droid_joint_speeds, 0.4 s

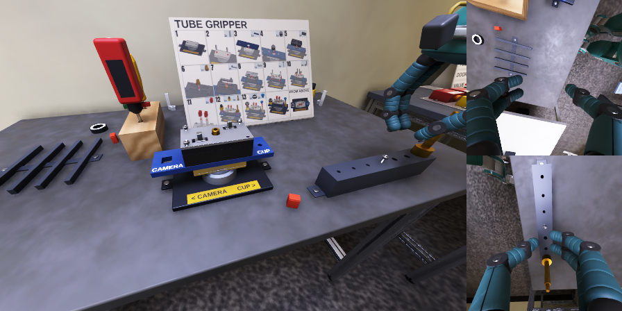R joints 70 75 -61 112 89 -86 38, 418 -283 117, 0 0 -100, 97 26 0, 16, tips 0 -17 145, 12 16 146, -12 16 146. L joints 125 99 -101 124 -66 89 -106, 332 328 277, 0 -1 -100, -88 -47 0, 66, tips 0 42 142, 12 -41 143, -12 -41 142. Torso joints 484. Base. Head 0 38. Camera 195 0 233, 79 0 -61, 0 -100 0

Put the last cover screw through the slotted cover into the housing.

[-0.08, -0.06, -0.13, -0.04, -0.13, 0.15, 0.02, 0.87, 0.000, 0.000, 0.000, 0.000, 0.000, 0.000, 0.000, 0.000, 0.000, -0.01, 0.00, 0.00, 0.00, 0.00, 0.00, 0.00, 0.48, 0.000, 0.000, 0.000, 0.000, 0.000, 0.000, 0.000, 0.000, 0.000, 0.001, 0.000, 0.000, 0.000, 0.00, 0.00]
